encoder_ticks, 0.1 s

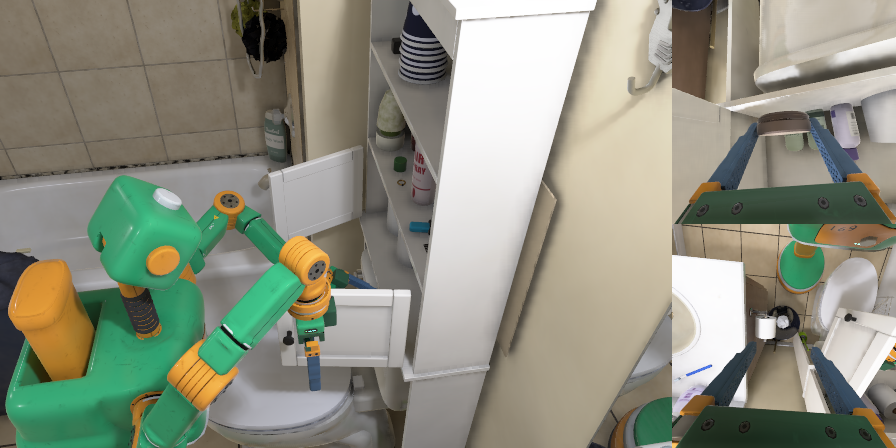R joints 155 11 -128 53 -29 115 -146, 328 -116 1066, 0 0 -100, 0 100 0, 80. L joints 99 65 -116 118 -158 38 -102, 504 185 820, 83 -21 -52, 25 97 1, 72. Torso joints 640. Camera 300 -648 1819, 10 75 -66, 99 -15 -1
3811,2169,588,2649,1718,3361,387,80,3169,2788,723,3392,250,2476,893,72,640

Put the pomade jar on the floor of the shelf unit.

3811,2169,588,2650,1718,3359,388,80,3163,2774,725,3375,250,2472,897,62,640
